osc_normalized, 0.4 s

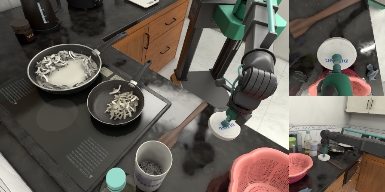R 721 -406 106, 0 0 -100, -50 86 0, 0. Camera 1005 -744 612, -63 14 -77, 12 99 8

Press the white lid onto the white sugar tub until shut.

[0.169, -0.397, 0.415, 0.000, 0.000, 0.000, 1.00]
